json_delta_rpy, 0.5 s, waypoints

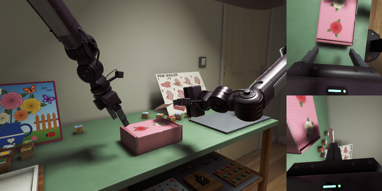R 437 -118 169, 98 2 -20, 20 1 98, 0. L 484 122 129, 4 -45 -89, -100 -5 -2, 90. Base. Camera -93 346 323, 85 -49 -17, -50 -86 -3

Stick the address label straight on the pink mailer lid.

{"right": {"position": {"x": 8.2, "y": 80.4, "z": -33.0}, "rotation": {"roll": 0.1, "pitch": 0.2, "yaw": 0.1}}, "left": {"position": {"x": -0.1, "y": 0.7, "z": -0.5}}, "base": {"forward": -0.1, "left": 0.0, "turn_left": 0.0}}
